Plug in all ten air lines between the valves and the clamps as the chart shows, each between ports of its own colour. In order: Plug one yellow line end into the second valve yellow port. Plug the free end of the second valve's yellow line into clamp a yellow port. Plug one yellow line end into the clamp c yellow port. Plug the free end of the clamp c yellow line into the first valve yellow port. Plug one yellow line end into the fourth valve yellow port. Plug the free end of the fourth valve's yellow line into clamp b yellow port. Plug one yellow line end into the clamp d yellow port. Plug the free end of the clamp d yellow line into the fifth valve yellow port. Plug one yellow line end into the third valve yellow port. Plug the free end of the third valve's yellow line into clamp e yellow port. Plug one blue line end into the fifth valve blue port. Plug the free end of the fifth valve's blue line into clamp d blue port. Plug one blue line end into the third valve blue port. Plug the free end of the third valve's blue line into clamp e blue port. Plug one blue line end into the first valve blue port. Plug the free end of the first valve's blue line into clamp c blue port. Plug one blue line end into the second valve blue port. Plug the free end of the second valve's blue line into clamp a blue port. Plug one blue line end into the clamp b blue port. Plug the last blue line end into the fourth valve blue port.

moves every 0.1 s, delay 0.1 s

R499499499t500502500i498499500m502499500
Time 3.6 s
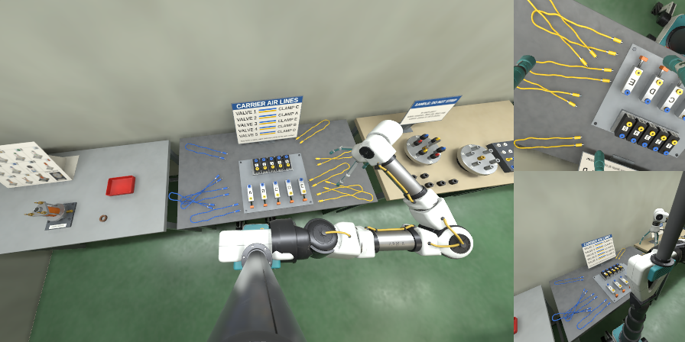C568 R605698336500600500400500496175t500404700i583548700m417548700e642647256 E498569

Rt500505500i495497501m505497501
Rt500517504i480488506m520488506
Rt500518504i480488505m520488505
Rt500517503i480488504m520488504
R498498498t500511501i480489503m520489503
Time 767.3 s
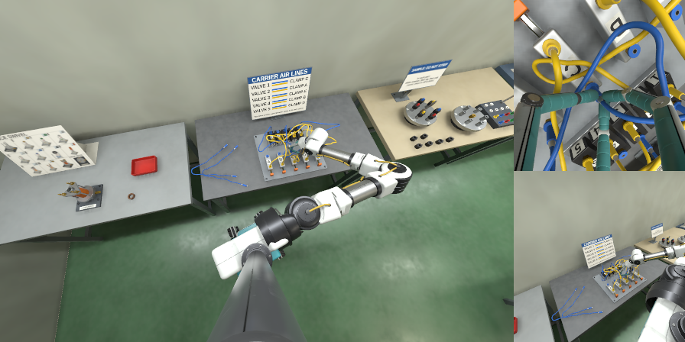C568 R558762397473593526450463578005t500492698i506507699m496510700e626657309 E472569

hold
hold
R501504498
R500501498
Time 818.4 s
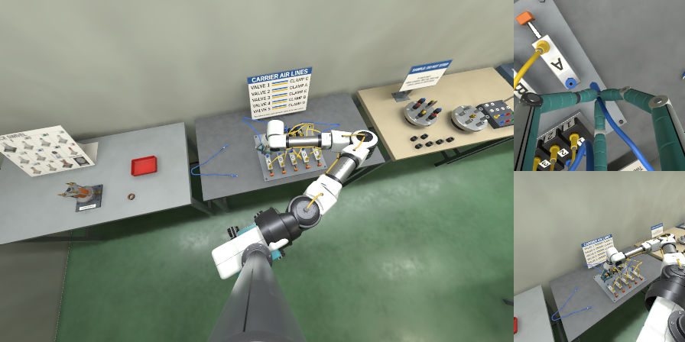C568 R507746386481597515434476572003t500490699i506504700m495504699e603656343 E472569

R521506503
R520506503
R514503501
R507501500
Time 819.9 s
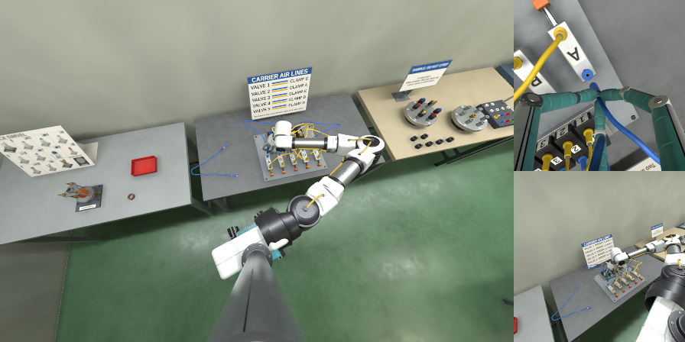C568 R516751388481597516434475571003t500490699i506504700m495504699e609657337 E472569

R501517495
R500514496502500501500
R500511497
R499508498
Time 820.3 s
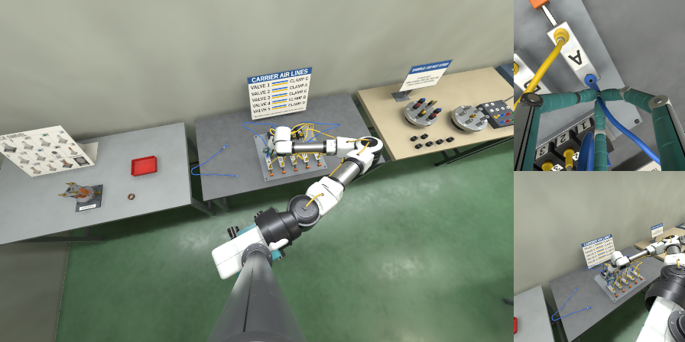C568 R516756387480596519435473571003t500490699i506504700m495504699e609658336 E472569

R499507498
R499507498
R500507499
Rt500515495i481488491m518488491
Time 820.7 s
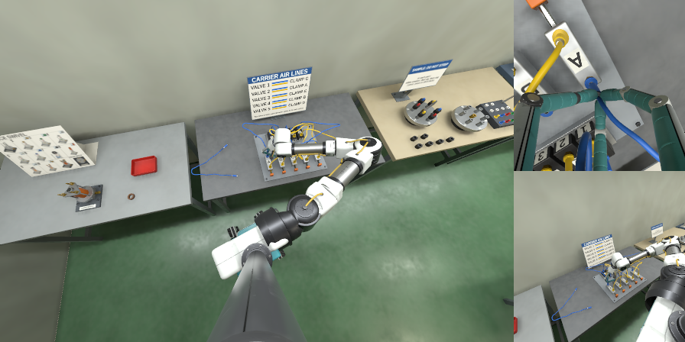C568 R516759387480596519435473571003t500491699i506504700m495505699e608659337 E472569

R500504499t500516494i479487490m520487490
Rt500518493i477486488m522485488
hold
hold
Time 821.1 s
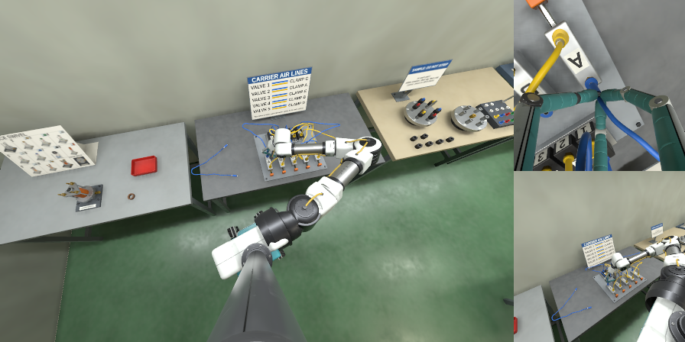C568 R516759388480596519435473570003t500491698i506505699m495505699e608659337 E472569

Rm521485489
hold
R500504499
R501506498e500498500
R501507498
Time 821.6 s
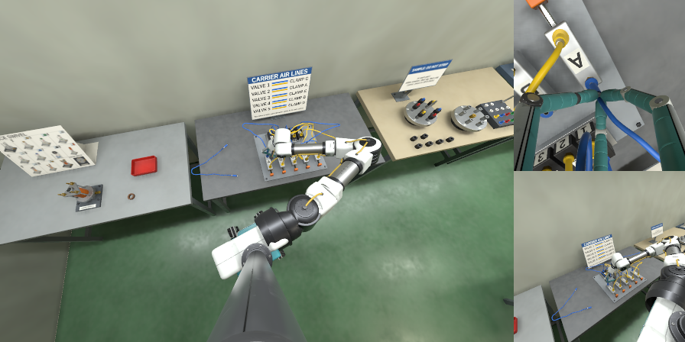C568 R516759388480596519435473570003t500492698i506505699m496505699e608659338 E472569

R501507498
R501507498
hold
hold
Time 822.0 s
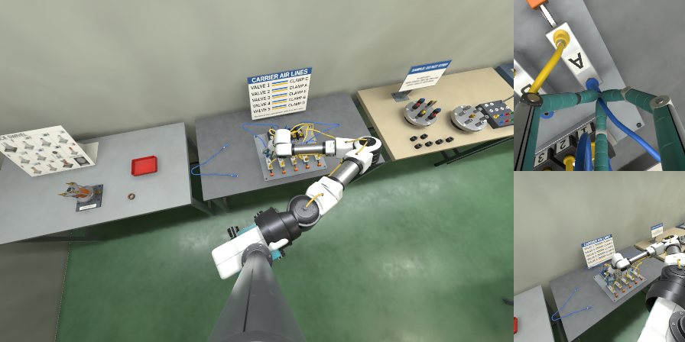C568 R516760388480596519435472570003t500492698i506505699m496506699e608658338 E472569

hold
R501508499
R501509499
R501510499
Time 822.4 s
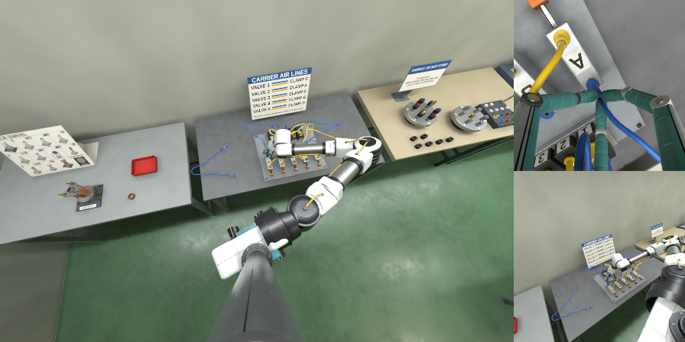C568 R516761388480596519435472570003t500492698i506505699m496506699e608659338 E472569

R500508499
hold
hold
hold
R500504499
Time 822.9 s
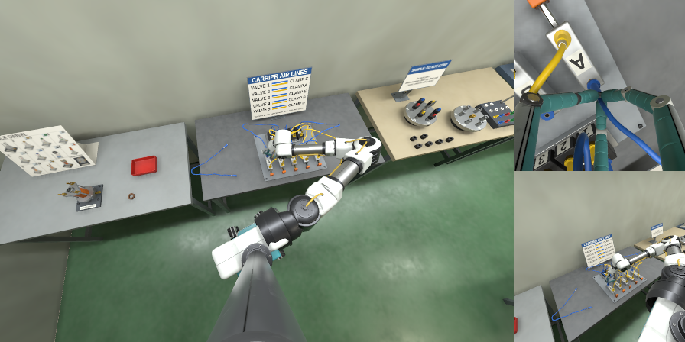C568 R516761388480596519435472570003t500492698i506505699m496506699e608659338 E472569

R499500500
R498497500
R498495500
hold
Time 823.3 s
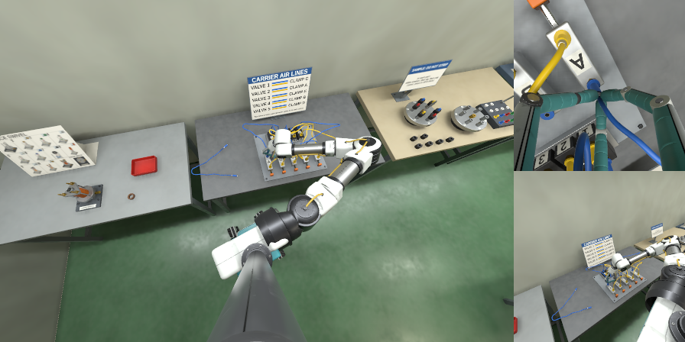C568 R516760387480596519435473571002t500491698i506505699m496505699e608659337 E472569

hold
hold
R499496499t500495499i505503499m496502499
Rt500494500i504503499
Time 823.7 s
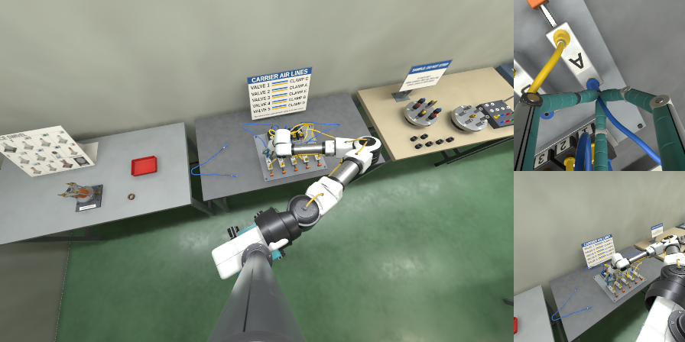C568 R516760387480596519435473571003t500491698i506504699m496505699e608658337 E472569

Rt500495499m496503499
Rt500493501i507504501m495504500
Rt500491501i507504501m492503501
Rt500489502i506502501m492503501
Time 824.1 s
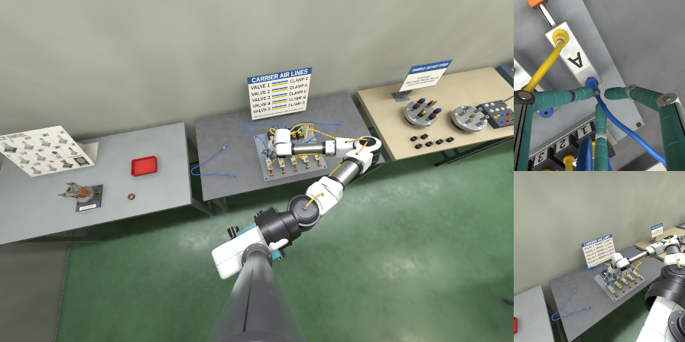C568 R516759387480596519435473571021t500480699i514509699m489509698e608658337 E472569

Rt500490501m494501501
Rt500490501
Rt500491500
Rt500491500
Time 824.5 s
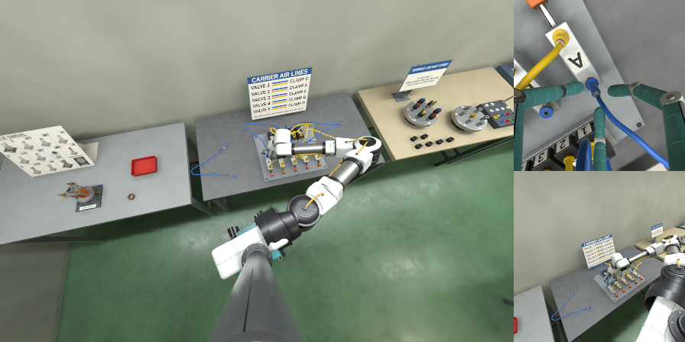C568 R516759387480596519435473571034t500469700i517510699m484510699e608658337 E472569

Rt500491500
Rt500491500
Rt500492499
Rt500495499
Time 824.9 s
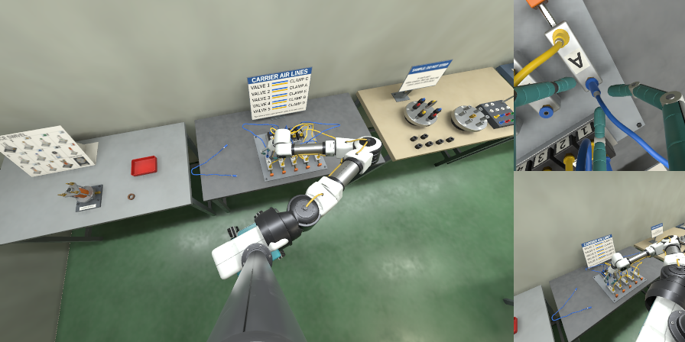C568 R516760387480596519435473571042t500456700i517510699m484510699e608658337 E472569

R499492498t500497500
R499482498
R499470498
R499463498
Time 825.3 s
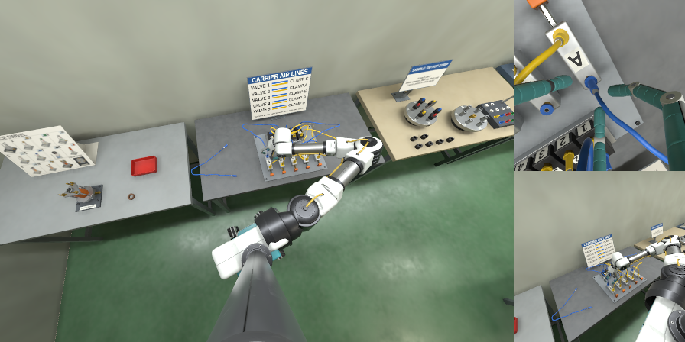C568 R516756387480596519435473571044t500453699i517510699m483510699e609658336 E472569

R500457498
R500451499
R499446499
R499442498
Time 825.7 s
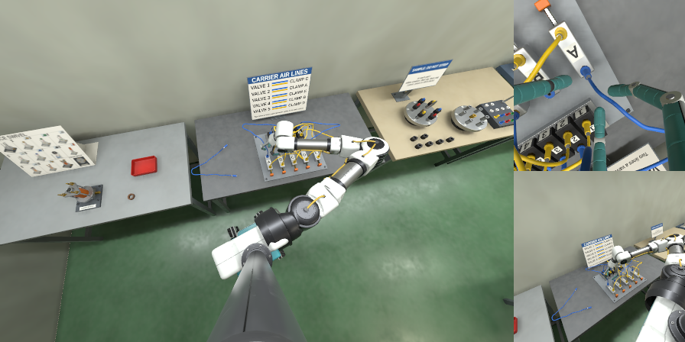C568 R516741387480596519435472571044t500453699i517510699m483510699e611655334 E472569

R499441498
R499441498
R499448498
R499457498
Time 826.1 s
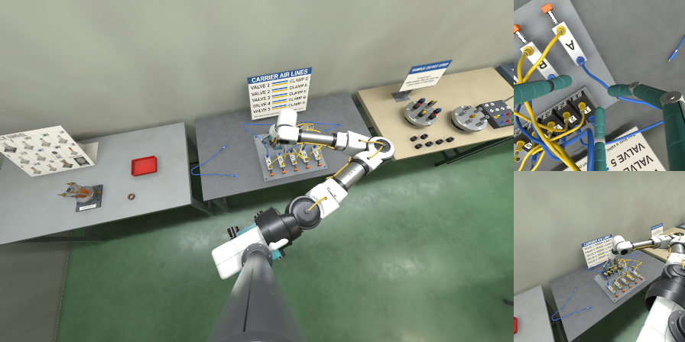C568 R516722387480596519435472571044t500453699i517510699m483510699e612652332 E472569

R499471498
hold
hold
hold
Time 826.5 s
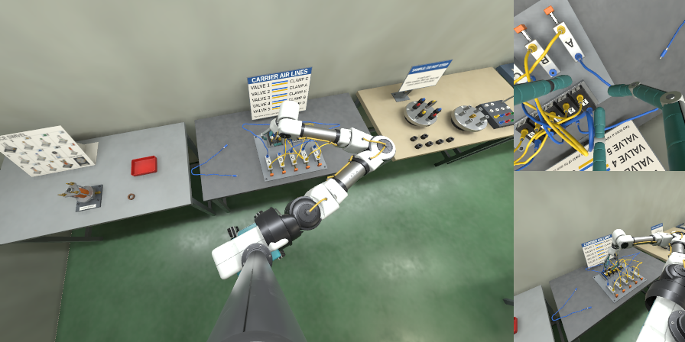C568 R516713387480596519435473571044t500453699i517510699m483510699e612650333 E472569

R498499498500500499500
R492499495499498498500
R483500490497495496500e487494514
R472501484494491493500e475489527
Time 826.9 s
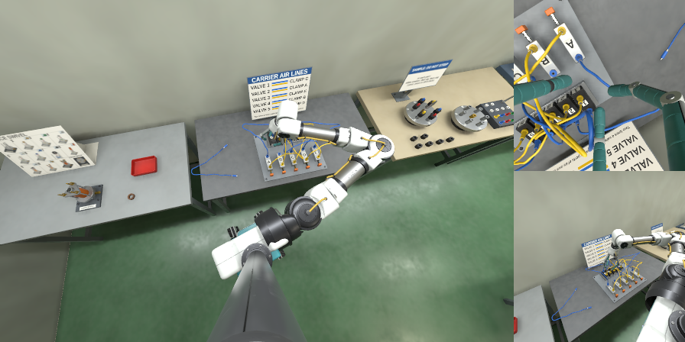C568 R513713386481597517433475570044t500453699i517510699m483510699e609650336 E472569

R463502479493488490500
R457503475492485488500
R452505473492484488500
R449511471492483488500
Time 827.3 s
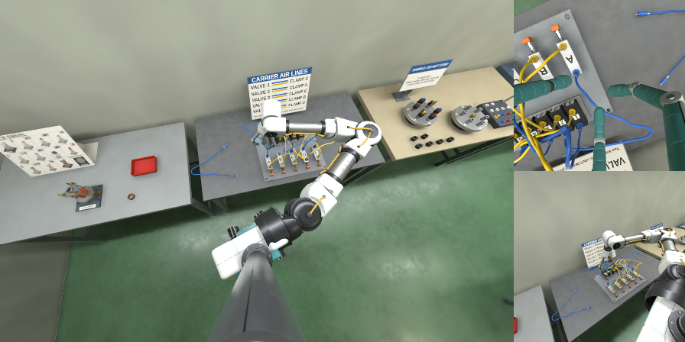C568 R503714379490599508422488561044t500453699i517510699m483510699e599646346 E472569

R448518471493483489500
R449529473495483491500
R452537477497485494500e446507526
R456545480499486497500
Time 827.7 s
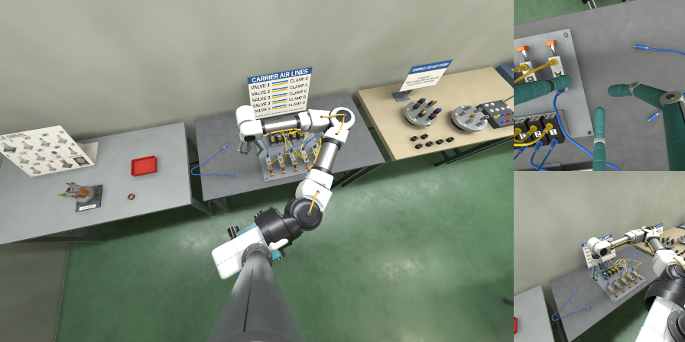C568 R486721369503600499410503544044t500453699i517510699m483510699e578644360 E472569

R458548483500488499500
R460551484500488500500
R460552485500489501500
R461552485500489501500
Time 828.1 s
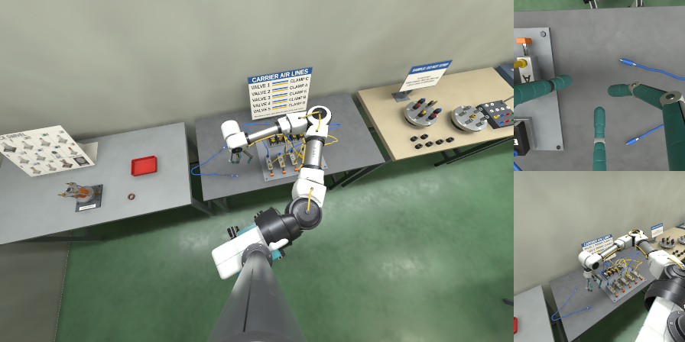C568 R471741363506600499404506528044t500453699i517510699m483510699e556652368 E472569

R461552485501489501500
R462552485501489501500e461528503
R465551486501490501500e462529500
R474548489500493501500e472527498
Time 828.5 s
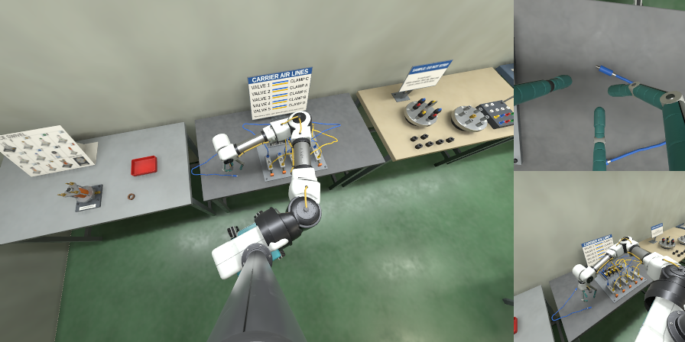C568 R458759358506600500401506516044t500453699i517510699m483510699e541662369 E472569

R483545492500495501500e482525497
R493540496
R498534498
R500521499
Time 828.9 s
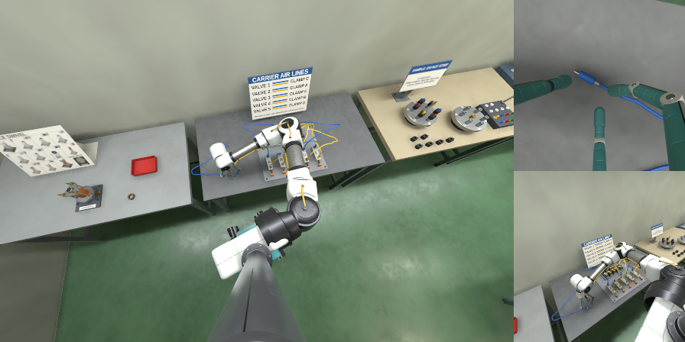C568 R454774357505600499401505512044t500453699i517510699m483510699e536670368 E472569

R500510499
hold
hold
hold
R499502497
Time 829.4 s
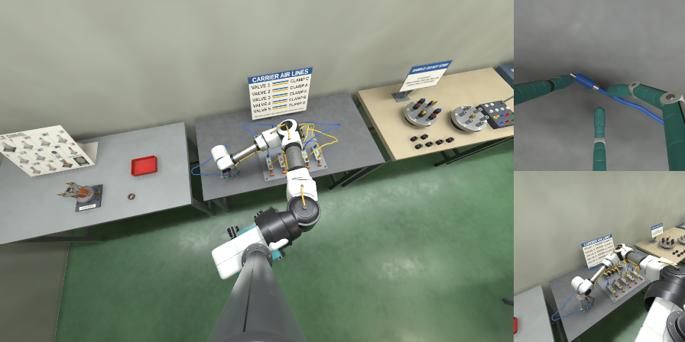C568 R454777357505600500401505512044t500453699i517510699m483510699e536672368 E472569

R499505496500499500500
R499508495
R500508496
R501507497
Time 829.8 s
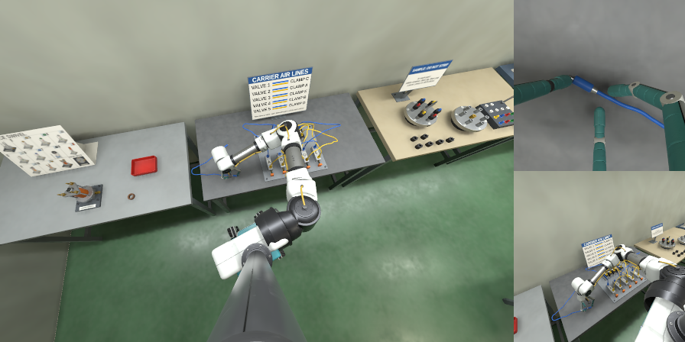C568 R454779356505600500401505511044t500453699i517510699m483510699e535674368 E472569

R501505498
hold
hold
hold
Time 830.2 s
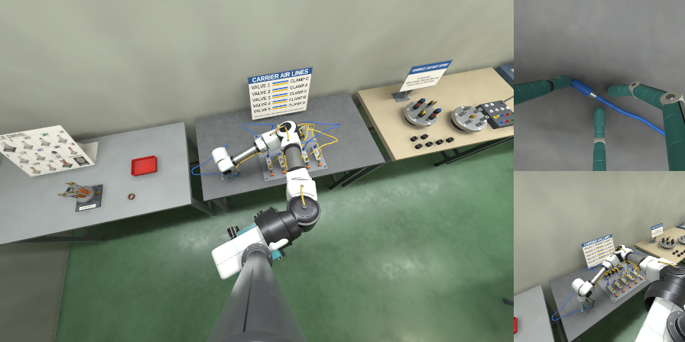C568 R454780356505600500401505511045t500453699i517510699m483510699e535674367 E472569

R500500499t500501500
hold
R499501499500500499500t500502500
hold
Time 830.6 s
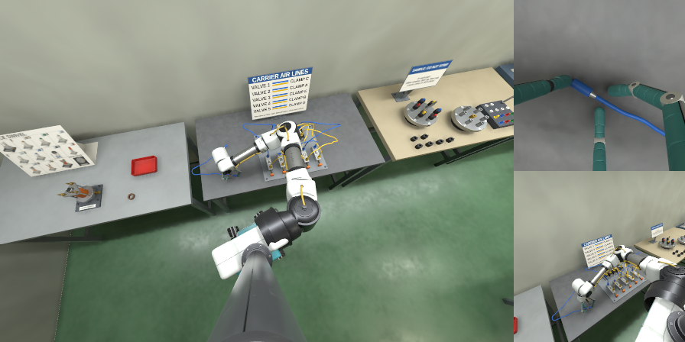C568 R454781356505600500401505511044t500453699i517510699m483510699e535674367 E472569

R499501499500500498500
Rt500502501
hold
hold
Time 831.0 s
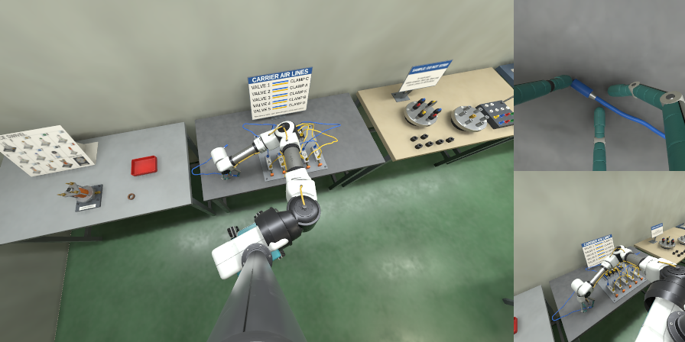C568 R454781356507600499401508511044t500453700i517510699m483510699e533675367 E472569

hold
Rt500502499i495497501m504497501
hold
Rt500501498i495497501m505497501
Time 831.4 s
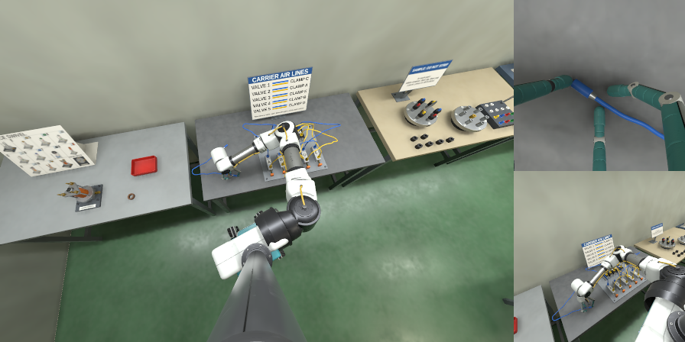C568 R454781356508600499401508511041t500454700i515508700m485509700e533675367 E472569

Ri493496500m507496500
R499500498t500499500i493496500m507496500
Rt500499501i493496499m507496499
Rt500500502i492496498m507497498
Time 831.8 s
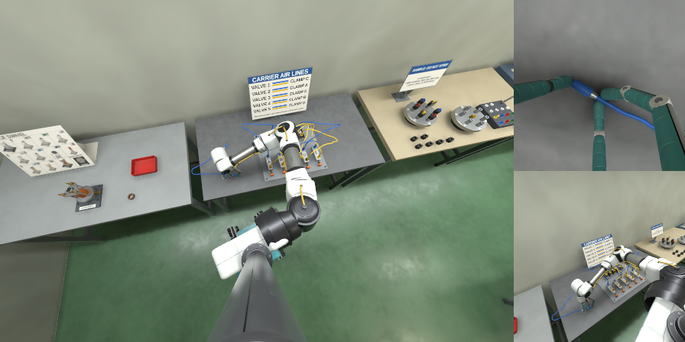C568 R454781356507600499401507511031t500453698i508504701m492504701e533675367 E472569

Rt500502502i491496497m508497497
Rt500502502i496499498m504499498
Rt500503502i498500499m503499499
Rt500503500m503500499
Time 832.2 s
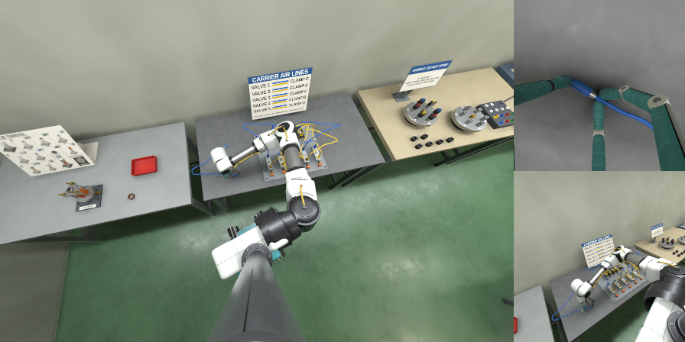C568 R454781356508600499401508511030t500453701i507503700m492504700e533674368 E472569

Rt500503498
Rt500499498i498500499
Rt500499497
Ri504503499m496502499
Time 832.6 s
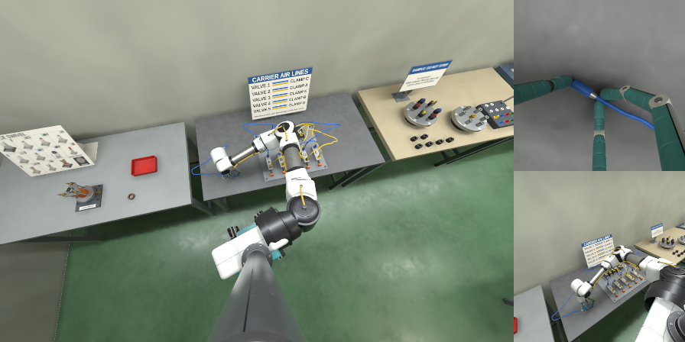C568 R454781356508600499401508511030t500453699i508504700m492504700e533675367 E472569

Rt500500499
Rt500500502m497502500
Rt500503502
Rt500503502
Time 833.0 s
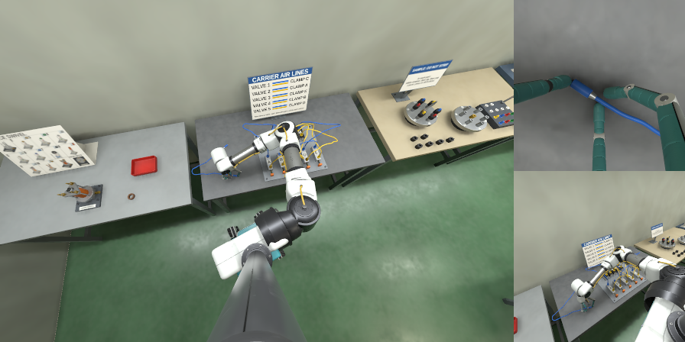C568 R454781356507600499401507511036t500452699i512507699m489507700e533675367 E472569

Rt500503502
hold
hold
Rt500503500
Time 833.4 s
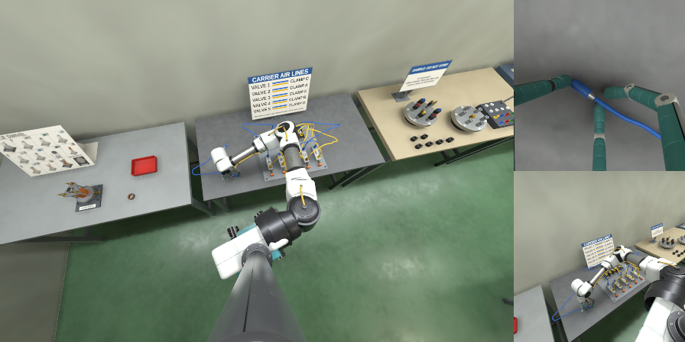C568 R454781356508600499401508511036t500453701i512507699m489507700e533675367 E472569

Rt500503498
Rt500500498
Rt500499498
hold
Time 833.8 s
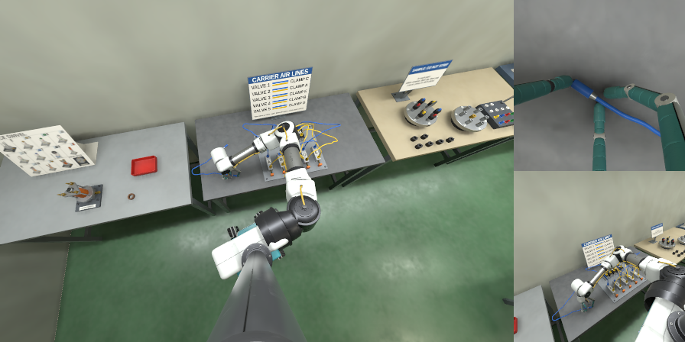C568 R454781356507600499401507511036t500453699i512507699m489507700e533675367 E472569

hold
R500498499t500500501
R499498499t500500502
R499498499500500499500t500503502
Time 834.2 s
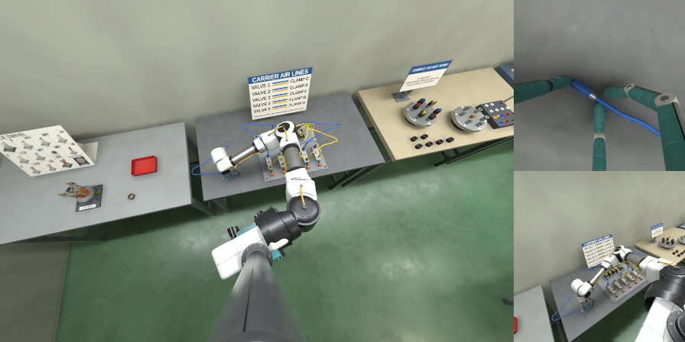C568 R454781356507600499401507511037t500452699i512507699m489507700e533675367 E472569

Rt500503502
Rt500503501
Rt500502500
Rt500501498
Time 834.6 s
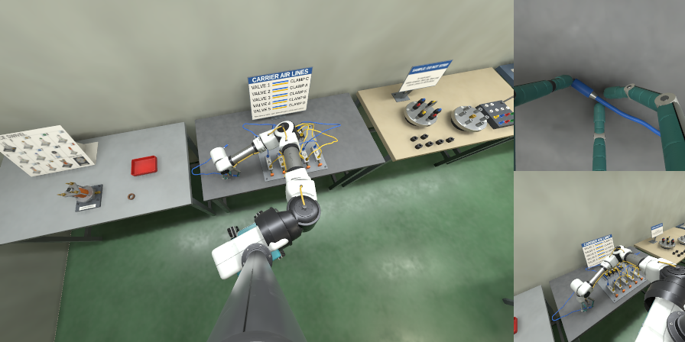C568 R454781356508600499401508511036t500454701i512507699m489507700e532674367 E472569

Rt500498498
Rt500497497
Rt500497498
Rt500498500
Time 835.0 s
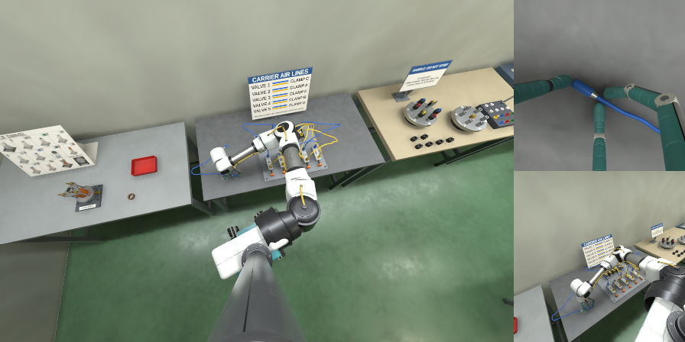C568 R454781356508600499401508511037t500451698i512507699m489507700e533674367 E472569

Rt500500502i494497501m506497500
Rt500502502i494497500
Rt500503501i495497500
Rt500505501
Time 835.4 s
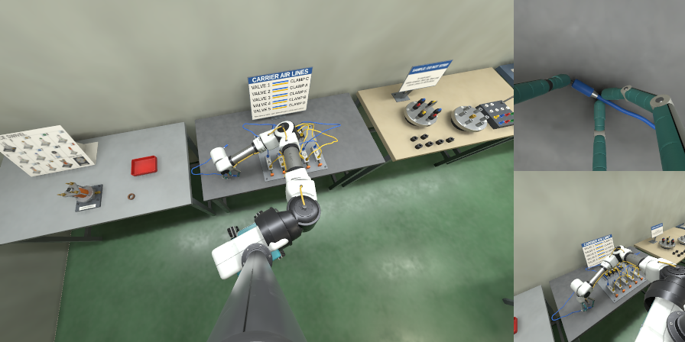C568 R454781356508600499401508511033t500451700i509505700m492505700e533674367 E472569

Rt500506501
Rt500507500
hold
Rt500504499
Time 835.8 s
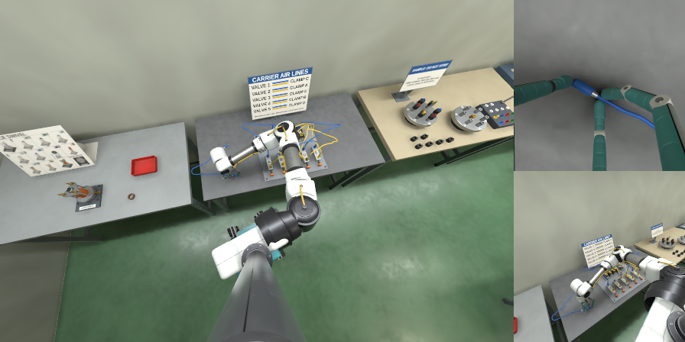C568 R454780356508600499401508511030t500455700i509505701m492505700e532674367 E472569

Rt500502498
Rt500500498
Rt500499499
Rt500497501
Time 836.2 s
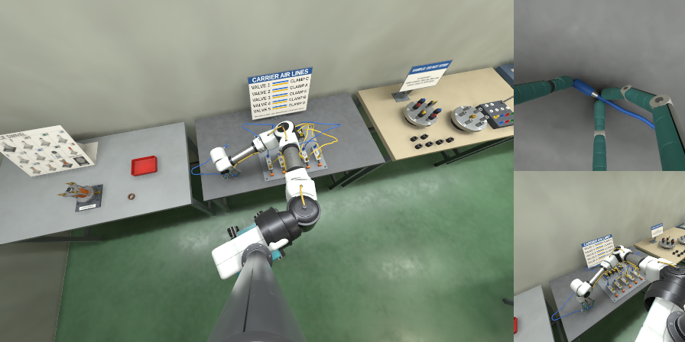C568 R454781356508600499401508511030t500454698i509505701m492505700e533674367 E472569

Rt500497502
Rt500499502
Rt500500502i504503499m496503499
Rt500501501
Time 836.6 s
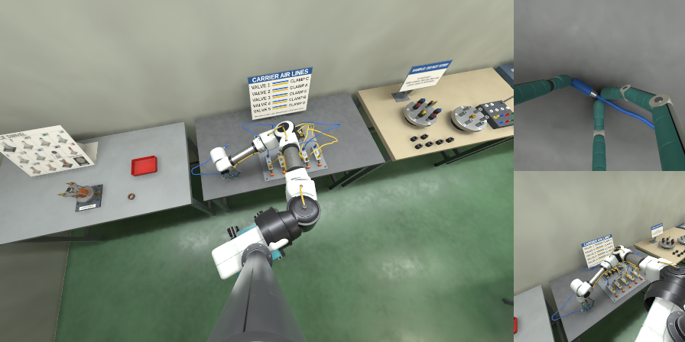C568 R454781356508600499401508511031t500452700i509504700m492504700e533674367 E472569

Ri504504499m495503499
Rt500503499i506504500m493504500
Rt500502498
Rt500500498
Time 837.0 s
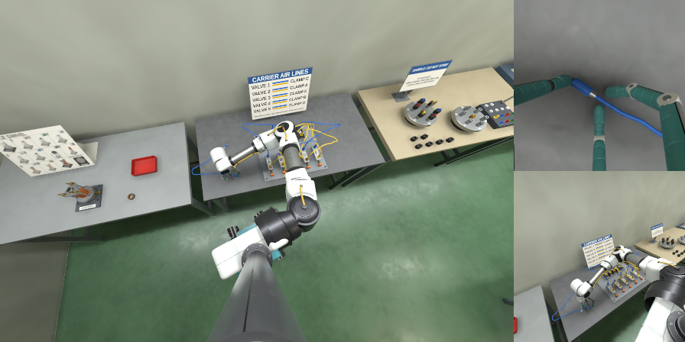C568 R454781356508600499401508511043t500453700i516509700m484509699e532674367 E472569

Rt500500498
hold
Rt500500501
Rt500500502
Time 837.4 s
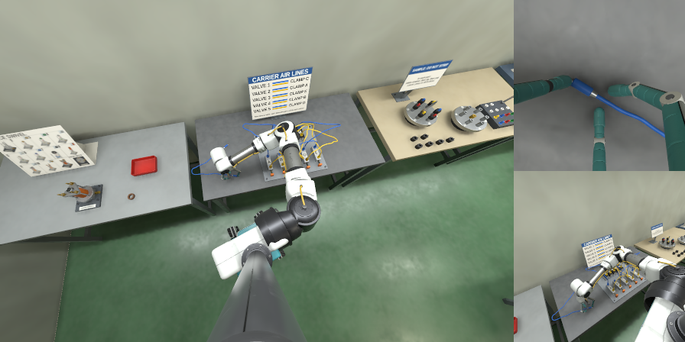C568 R454781356508600499401508511045t500453698i517510700m483510700e533674367 E472569

Rt500503502
Rt500503502
hold
hold
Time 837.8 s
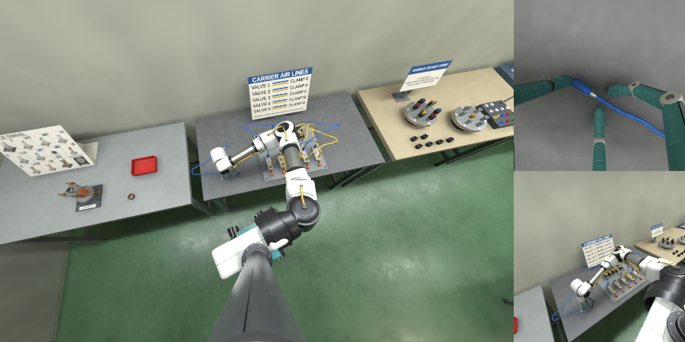C568 R454781356508600499401508511045t500453701i517510700m483510700e532674367 E472569

R499496499500500501500t500502499
R498491499500500502500t500500498
R498488499501500503500t500497498
R499487499501500503500t500498499
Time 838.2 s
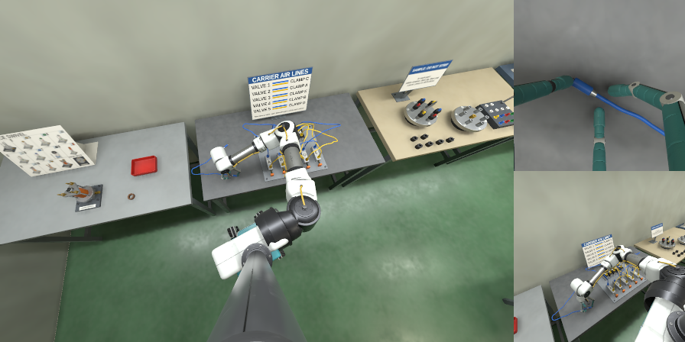C568 R454779356507600499401507511044t500454699i517510700m483510700e533674367 E472569

hold
R499495499
R499498499500499501500
Rt500501501
